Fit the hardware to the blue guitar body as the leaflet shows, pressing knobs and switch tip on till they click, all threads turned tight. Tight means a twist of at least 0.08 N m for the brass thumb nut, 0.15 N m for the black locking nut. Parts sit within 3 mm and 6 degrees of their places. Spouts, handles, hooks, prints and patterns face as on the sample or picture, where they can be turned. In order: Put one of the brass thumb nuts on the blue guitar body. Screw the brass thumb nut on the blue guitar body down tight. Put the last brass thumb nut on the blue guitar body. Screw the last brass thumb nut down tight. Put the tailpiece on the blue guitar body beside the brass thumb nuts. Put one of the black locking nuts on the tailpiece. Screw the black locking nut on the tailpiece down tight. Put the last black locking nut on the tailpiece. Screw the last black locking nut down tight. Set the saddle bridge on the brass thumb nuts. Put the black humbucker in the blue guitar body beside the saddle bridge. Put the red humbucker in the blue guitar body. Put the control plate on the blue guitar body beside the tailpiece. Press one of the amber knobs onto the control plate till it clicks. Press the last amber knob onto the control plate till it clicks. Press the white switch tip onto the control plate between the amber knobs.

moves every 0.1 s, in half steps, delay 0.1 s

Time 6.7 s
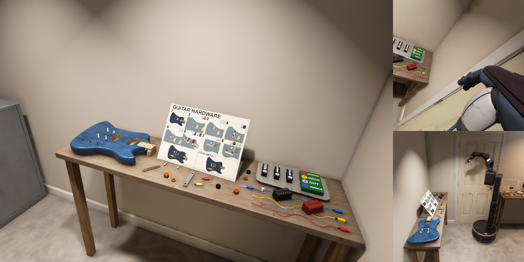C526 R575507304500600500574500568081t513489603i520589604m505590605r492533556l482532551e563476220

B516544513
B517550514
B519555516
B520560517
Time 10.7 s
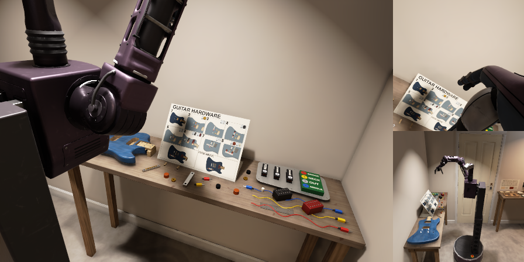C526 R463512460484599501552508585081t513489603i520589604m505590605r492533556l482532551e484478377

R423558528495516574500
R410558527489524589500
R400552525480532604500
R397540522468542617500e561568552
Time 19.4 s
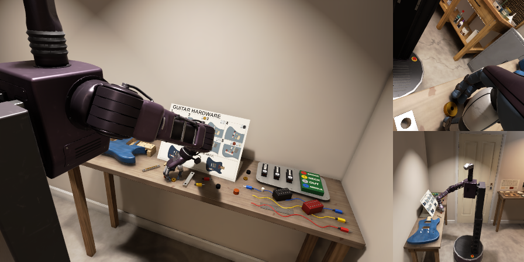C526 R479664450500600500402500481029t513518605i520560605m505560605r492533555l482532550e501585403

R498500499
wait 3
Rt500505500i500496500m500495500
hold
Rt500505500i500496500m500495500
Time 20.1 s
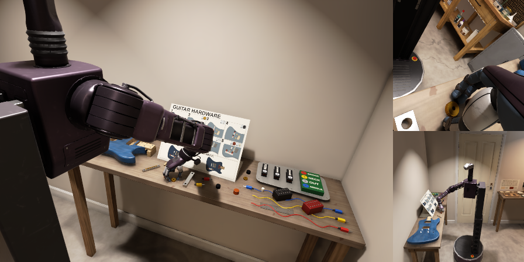C526 R479664450500600500402500481028t513519605i520559605m505560605r492533555l482532550e501585402

Rt500505500i500496500m500495500
Rt500505500i500496500m500495500
Rt500505500i500496500m500495500
Ri500496501m500494500
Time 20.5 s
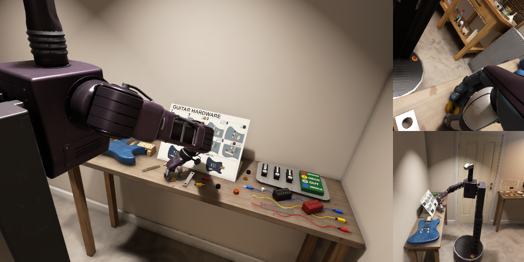C526 R479664450500600500402500481017t513524605i520554605m505553605r492533555l482532550e501585402

Rt500504499i500499500m500499499
Rt500509497i499498499m500498498r500500499
Rt501513496i499497498m500497498r500500497l501500498
Rt501511497
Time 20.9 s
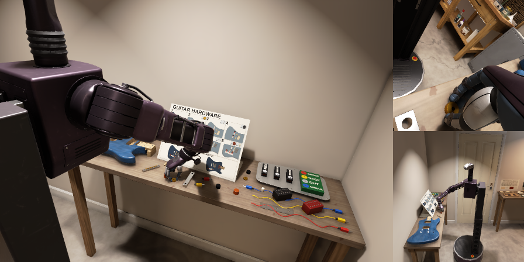C526 R479664450500600500402500481015t513524605i520552606m505551605r492533555l482532550e501585402

Ri499495498m500495498l501500498
Rr500500498l501500498
Rt501507498i500496499m500496498r500500498
Rm500496499r500500498l500500498
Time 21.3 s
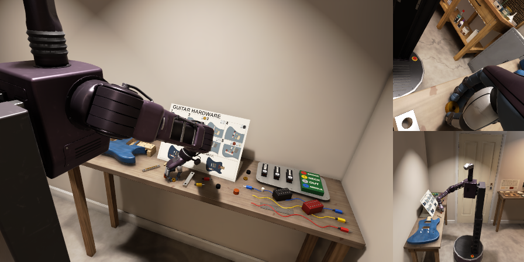C526 R479664450500600500402500481014t513526604i520553605m505551605r492533552l483532547e501585403

Ri500497499r500501498
R498492499l500501499
R498480499
R497460501
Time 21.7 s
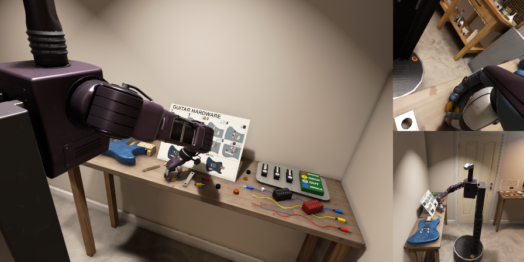C526 R479664450500600500402500481014t513525604i520553605m506551606r492534550l482533545e501585402

R497440501e535460493
R498422499e543448490
R498406499e546442489
R498406504500498500500e535446493
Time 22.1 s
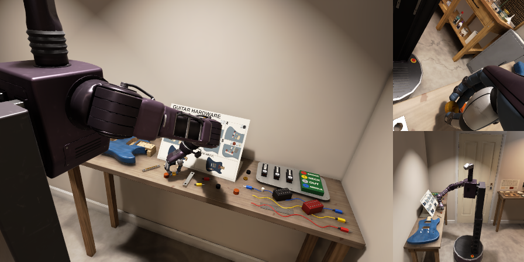C526 R479651450500600500402500481014t513525604i520553605m506551606r492534550l482533545e510575400

R503422514500492500500t500509498i499496499m499495498r500501499l500501499e514458508
R501446518499490502500t500508498m499496498e498472514
R499474513t500507498
hold
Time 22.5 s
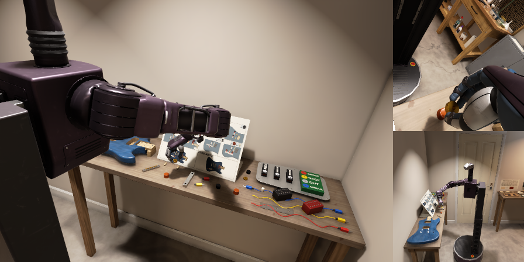C526 R480638453500600500403500477014t513525604i520553605m505551605r492535549l482534544e511569401

hold
hold
hold
hold
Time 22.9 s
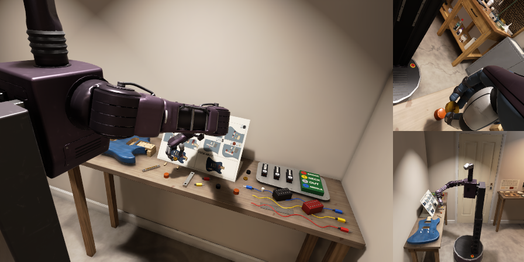C526 R480637453500600500403500477014t513525604i520552605m505551605r492535549l482534544e511569401

B502502506
B506504517
B511508530
B515512542
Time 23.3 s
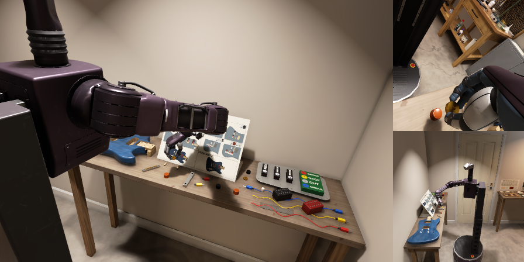C526 R475637458500600500404500472014t513525604i520552605m505551605r492535549l482534544e509569408

B518515553
B521518563
B524520571
B526522575
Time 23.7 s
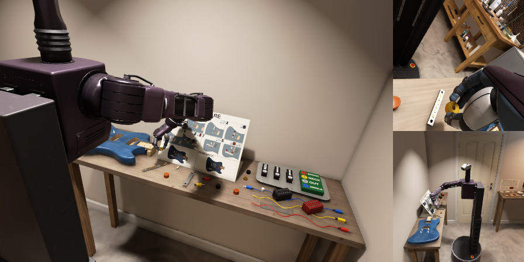C526 R455637479499600500410500456014t513525604i520552605m505551605r492535549l482534544e497569435

B527523579
B527524580
B527524581
B527523578
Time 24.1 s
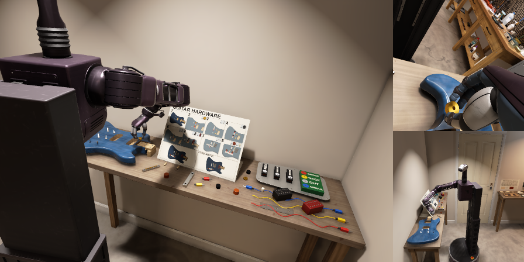C526 R427638498500600500421499439014t513525604i520552605m505551605r492535549l482534544e480569460

B525521574
B523519567
B521517561
B518514551
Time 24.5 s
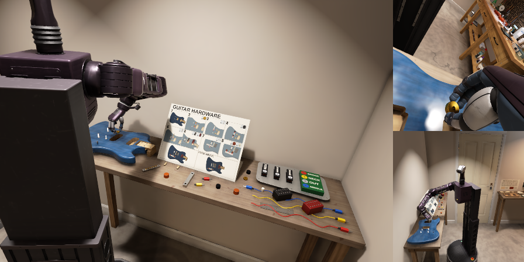C526 R392637512500600500436500423014t513525604i520552605m505551605r492535549l482534544e449569490

B513511540
B509508526
B505504514
hold
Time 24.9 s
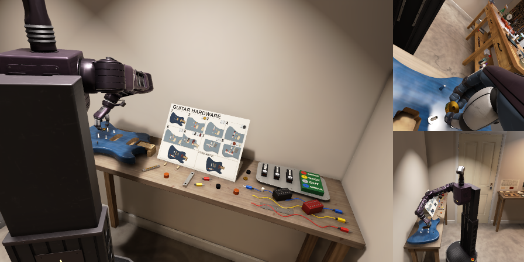C526 R378637515500600500443500418014t513525604i520552605m505551605r492535549l482534544e438569497

hold
hold
hold
hold
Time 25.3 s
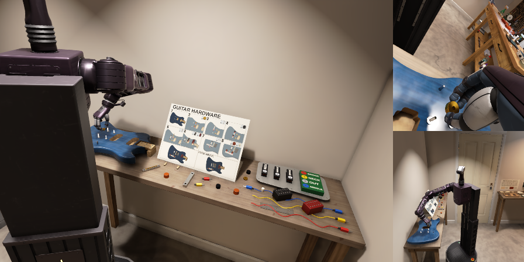C526 R379637515500600500443500418014t513525604i520552605m505551605r492535549l482534544e436569498

R504514502
R511530505
R511536505
R504530502
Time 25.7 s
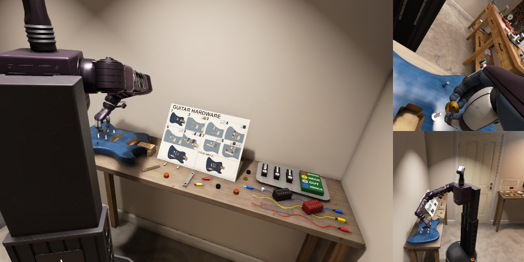C526 R380642516500600500443499418014t513525604i520552605m505551605r492535549l482534544e435572497

R499520497501500498500
R497514497
R499510497
R501508498
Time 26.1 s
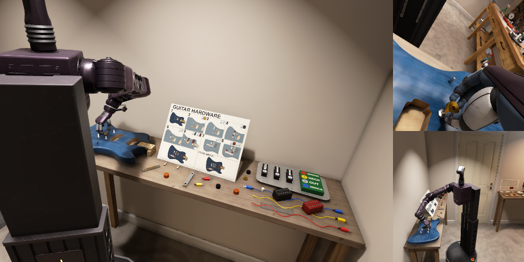C526 R380645516500600500443500418014t513525604i520552605m505551605r492535549l482534544e434573496

R501508498
R499506497
R497504497
hold
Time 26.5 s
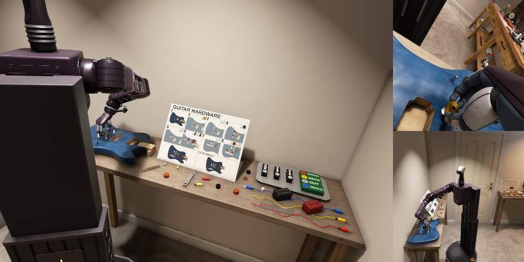C526 R380647516500600500443500418014t513525604i520552605m505551605r492535549l482534544e433574496

hold
Rt499507499m501497499
hold
R498502499t499509498i499495499m500496499
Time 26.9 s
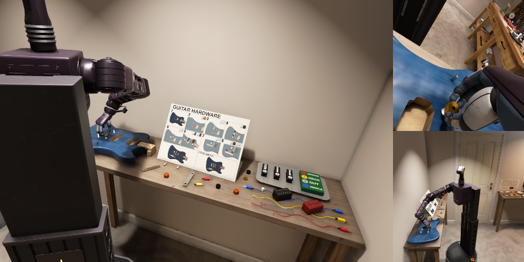C526 R380647516500600500443500418014t512525605i520552605m506551605r492535549l482534544e433575496

R498508499t500510498
R499514497r500501499
R497514497t501509498l500500499
R496512498500524500500m500495498
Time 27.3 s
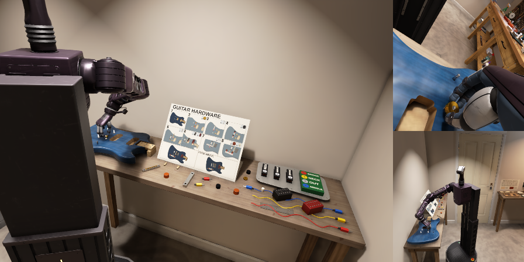C526 R380649516500600500443500418014t512525605i520552605m505551606r492536549l482534544e433576496

R498506499500564500500e561496495
R499502497502600501500
R499500497502614501500t501511497i499495498r499500499l500501500
R499498497499602502500t502512496i499494498e576474489
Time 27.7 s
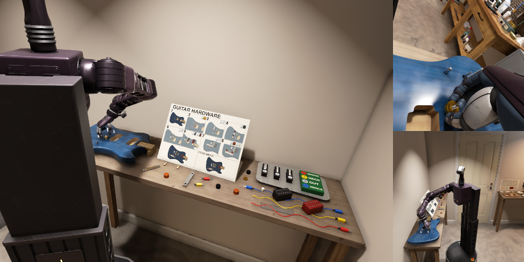C526 R380650516501600501413501451013t512525605i520552605m505550605r492536548l482534543e442575495

R499498497499574502500t502513496m500495498
R496500498500552500500t503513496
R496500498500540500500
R497500497500538500500t503509498i499496499m500497499e494458515
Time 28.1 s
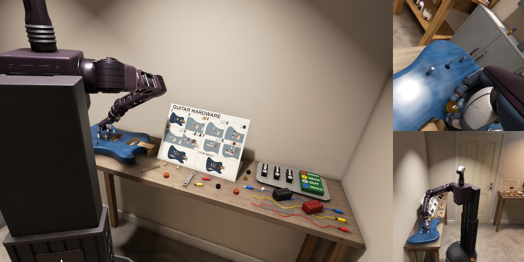C526 R380650516501600500400501498013t511525605i520551605m506550605r491536547l482535543e452570494

R497500497500540500500t503511497i499495498m500497498e489458515
R498500495500540500500t503512497m499496498
R496500494499540502500t503513496i499494498m499495498
R495500496499544502500
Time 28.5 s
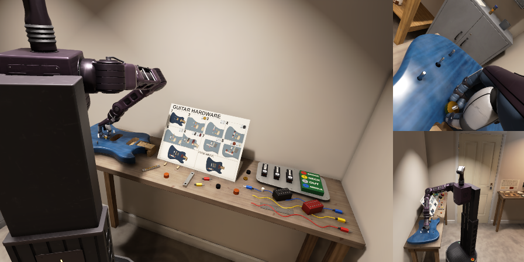C526 R380650516501600500403501523013t511525605i520551605m505550605r491536547l482535543e451564496

R497498497500546500500
R497498497500546500500t505514496
R497500497500554500500
R496500498500580500500e505568463
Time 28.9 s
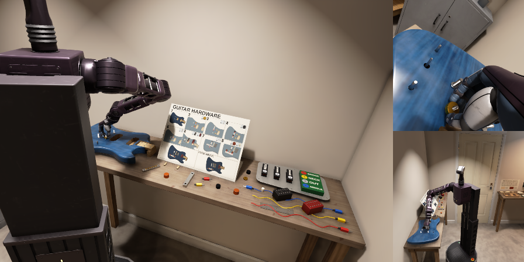C526 R380650516500600500414500551013t511525605i520551605m505550605r491536547l482535543e457574490

R496500498500604500500
R496500498502618501500e462574471
R496498498502610501500
R496498498501584498500
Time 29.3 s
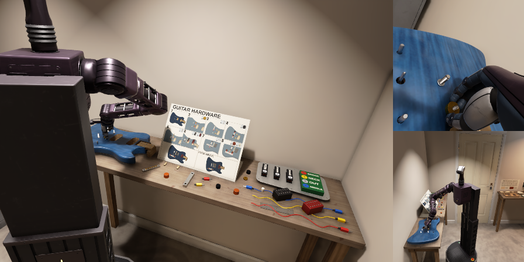C526 R381650516499600500472500596013t511525605i519551605m505550605r491536547l482535543e453590483

R493498497498558499500e454498517
R491500496498546499500e443432563
R493500497500544500500t507514496e427390584
R496500498499546497500e412388574
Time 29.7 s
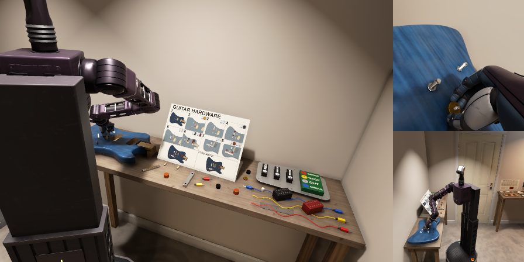C526 R380650516499600500503500600013t510526604i519551605m505551606r491536547l482535543e446587487

R496500498497566497500e383392555
R496500498499594497500e355402534
R497498501501612498500e360424512
R497498501501616498500t505510497i499494498e385456495
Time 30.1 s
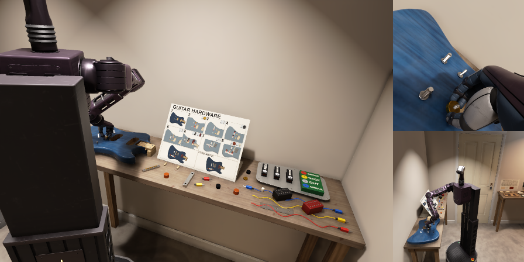C526 R381650516499600500558500582013t512526604i520552605m505551605r491536547l482535543e418563499

R496498500499582497500t502504499i500497499m500498499e430480490
R496498500499542497500t500499500i500501500m500501500
R496498500498512499500t500497500i500503500m500503500
Rt501496500i500505500m500505500
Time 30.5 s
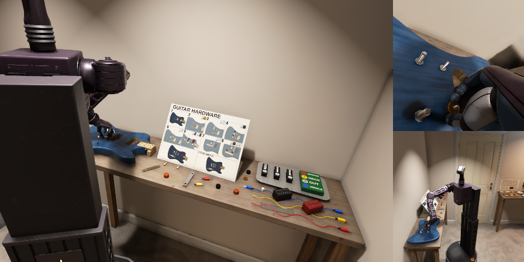C526 R380650516500600501583500555017t511524604i520553605m505553606r491536547l482535543e409561498

Rt501495500i500506500m500507500r500500501l500499502
Rt501496500i500504500m500506500r501497503l500499503
Rt501498500m501503500r500498505l501498504
R500500496500498500500r500499503l500500503
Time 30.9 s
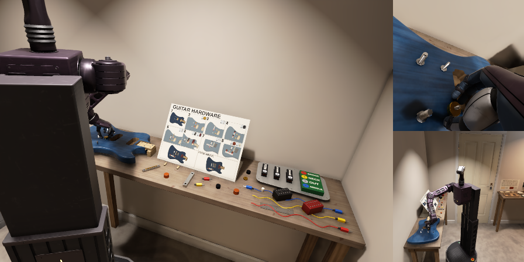C526 R380650516500600500583500555027t512520604i520559605m505560606r492534550l482534546e409561498

R501500498500464500500r500500502l501498503
R501500498500420500500m500499500r500500502l501499502
R501500498500388500500r500499502l501499502e559486514
R500500496500378500500r500500502e592502513
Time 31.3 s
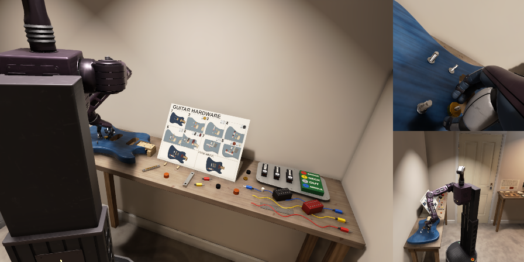C526 R380650516500600500552500585027t512519604i520559605m505559606r492533553l482532549e415558500

R500500496500378500500e614516507
R499500497500380500500r500500501e627522497
R500500500500380500500r500500501e627526487
R500500500502378501500
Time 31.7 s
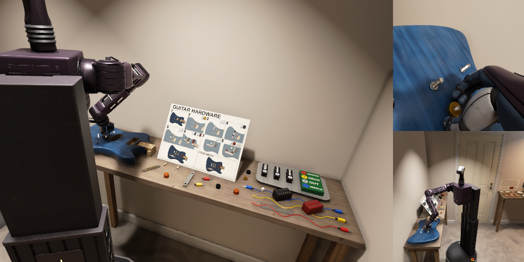C526 R380651516501600499483501599027t512519604i520559605m505559606r492533555l482532550e431561500

R500498500501378503500
R498498499501378503500
R498500499499378502500
R500500500500378500500
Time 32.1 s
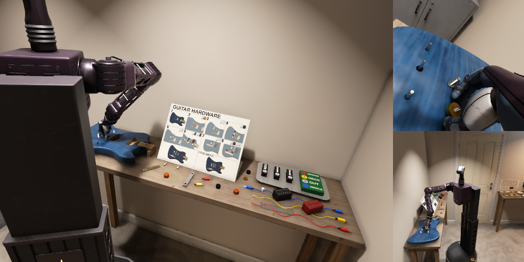C526 R380651516500600500411500546027t512519604i520559605m505559606r492533555l482532550e444556499

R500498500500378500500
R498498499500378500500e456514505
R494498498498378499500e461546499
R501502498499384497500m500501500e462564493
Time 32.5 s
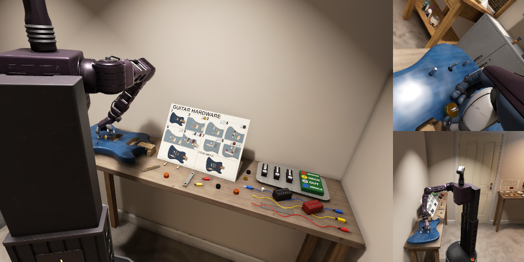C526 R380650516499600500406499466027t512519604i520559605m505559605r492533555l482532550e436558500

R503500497499418497500
R503500497499462497500
R500498496500490500500
Rt500504500i500498500m500496500
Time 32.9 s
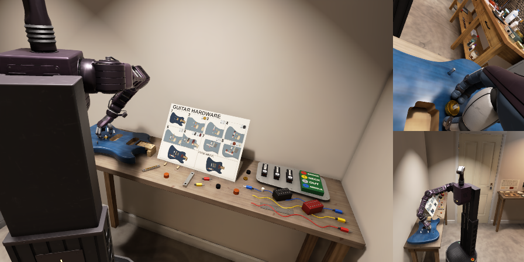C526 R380651516500600500425500434027t512519604i520559605m505559605r492533555l482532550e431563500

R499500497t500505500i500496500m500495500
Rt500505500m500495500
Rt500504500i500496500m500494500
Rt500504500i500496500m500495500
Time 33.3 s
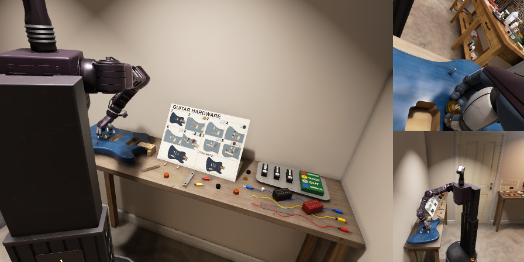C526 R380651516500600500425500434019t513524605i520555605m505554605r492533555l482532550e432563500

Rt500499500m500494500
Ri500496501m500499500
Rt500503499i500501500m500498499
Rt501509498i500499499m500497498
Rt501514496i499497498m500495497r500500498l500500498
R499498497500504500500t501514496i499495498m500494497e506506500
